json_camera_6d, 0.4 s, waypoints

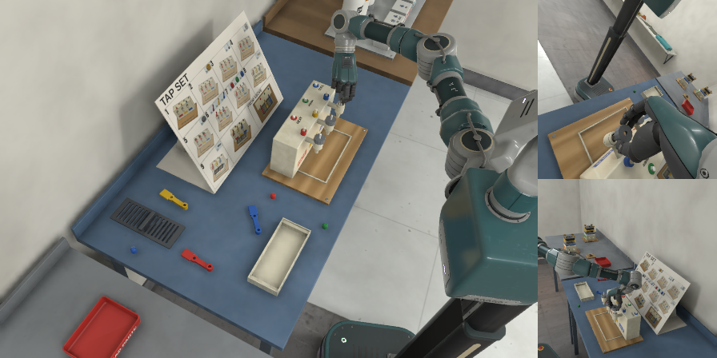R 241 -269 1503, -6 60 80, 5 80 -59, 26, tips 15 24 124, 25 63 126, 7 65 125, -10 43 56, -22 42 51. Base. Camera 2042, 7 -59 -80
{"arm": {"position": [0.241, -0.269, 1.503], "rotation": [0.997, -0.008, 0.081, 0.055, 0.803, -0.593], "gripper": 0.026, "thumb": [0.015, 0.024, 0.124], "index": [0.025, 0.063, 0.126], "middle": [0.007, 0.065, 0.125], "ring": [-0.010, 0.043, 0.056], "little": [-0.022, 0.042, 0.051]}, "base": [0.000, 0.000, 0.000]}

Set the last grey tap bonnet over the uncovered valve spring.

{"arm": {"position": [0.240, -0.263, 1.511], "rotation": [0.997, 0.001, 0.074, 0.043, 0.804, -0.593], "gripper": 0.010, "thumb": [0.017, 0.040, 0.120], "index": [0.022, 0.053, 0.123], "middle": [0.007, 0.059, 0.123], "ring": [-0.011, 0.043, 0.055], "little": [-0.022, 0.042, 0.051]}, "base": [0.000, 0.000, 0.000]}
